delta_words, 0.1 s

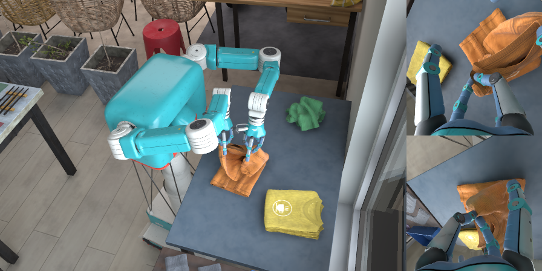R -62 1212 1042, -8 95 -32, 99 12 10, 0, tips 0 -1 123, 76 0 122, 0 12 122, -75 0 122. L 60 1211 992, -15 93 -33, -93 -2 36, 0, tips 0 8 122, 75 0 122, 0 -2 123, -85 0 117. Base. Camera 1369, -9 74 67, 99 12 0

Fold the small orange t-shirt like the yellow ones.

R left 6 down 9 near 13 tipaway 1t500529473i500500500m500460463r500500500 L left 6 down 9 near 13 tipaway 1 open 1t500471475i500500500m500539456r500500500 B500500500
